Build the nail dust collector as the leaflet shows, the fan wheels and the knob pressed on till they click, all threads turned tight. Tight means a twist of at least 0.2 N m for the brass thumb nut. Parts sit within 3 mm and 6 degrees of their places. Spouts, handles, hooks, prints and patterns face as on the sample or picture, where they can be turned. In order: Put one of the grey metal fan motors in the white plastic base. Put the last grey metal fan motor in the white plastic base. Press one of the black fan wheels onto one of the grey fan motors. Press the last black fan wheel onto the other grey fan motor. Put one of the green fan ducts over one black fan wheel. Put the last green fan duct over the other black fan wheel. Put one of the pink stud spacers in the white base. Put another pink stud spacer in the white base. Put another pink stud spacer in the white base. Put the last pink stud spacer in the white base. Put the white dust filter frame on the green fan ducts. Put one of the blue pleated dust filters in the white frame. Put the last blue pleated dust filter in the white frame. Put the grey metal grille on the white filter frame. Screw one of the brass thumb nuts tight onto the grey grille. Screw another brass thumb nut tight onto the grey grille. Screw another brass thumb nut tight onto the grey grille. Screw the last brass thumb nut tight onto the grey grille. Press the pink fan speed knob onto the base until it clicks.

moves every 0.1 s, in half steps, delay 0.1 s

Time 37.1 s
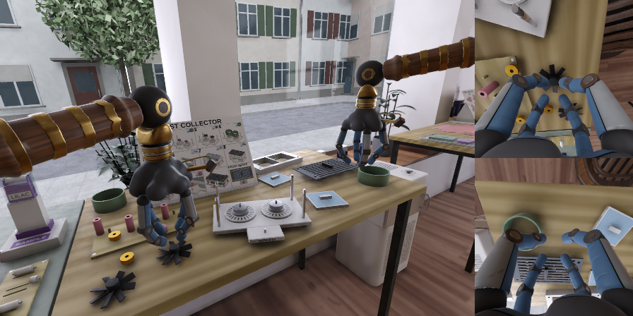C517 R607565442499600500404500528049t500466679i535500679m500534679r465500679e684471375 L457575364499600500590500457036t500527679i528500679m500472679r472500679e406509274

R572508527
R547504517
R529500510
hold
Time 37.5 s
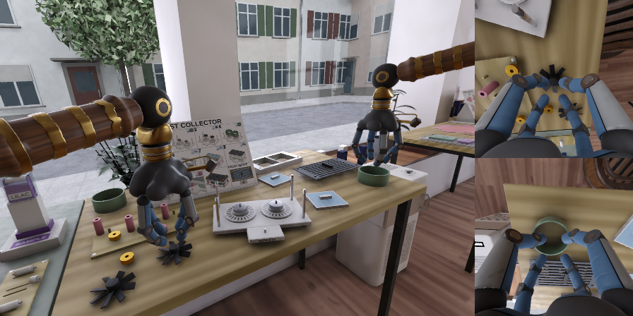C517 R623567449500600499404500527049t500466679i535500679m500534679r465500679e686469371 L457575365499600500590500457036t500527679i528500679m500472679r472500679e406509274

R503498499
hold
hold
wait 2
R496498496
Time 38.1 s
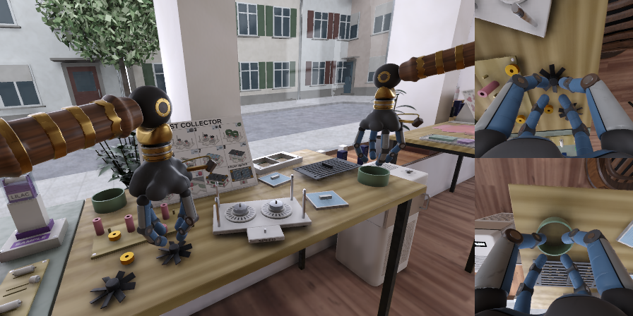C517 R625567450500600500404500527049t500466679i535500679m500534679r465500679e687469371 L457575364499600499590500457036t500527679i528500679m500472679r472500679e406509274

hold
R497496496
hold
hold
